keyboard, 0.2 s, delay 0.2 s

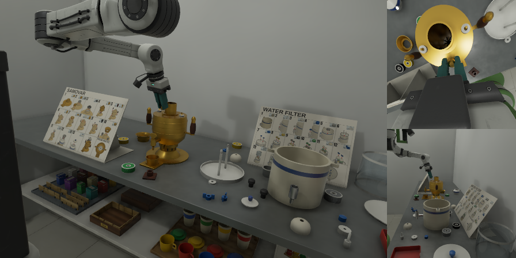R -116 211 1043, 23 94 25, 74 0 -67, 17. Base. Camera 469, 2 28 96, 100 -9 0

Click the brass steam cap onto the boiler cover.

> d1 f4 x17
